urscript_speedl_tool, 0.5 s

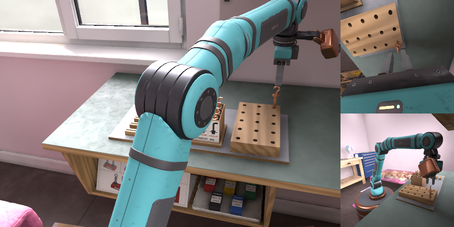R 325 451 903, 0 100 0, 30 0 95, 22. Base. Camera 613, -3 53 85, 100 6 0

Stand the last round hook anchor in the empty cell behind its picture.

speedl(in_tool([0.004, 0.005, 0.047, 0.00, 0.00, 0.00]), a=5)
rq_move(205)
set_base([0.000, 0.000, 0.000])
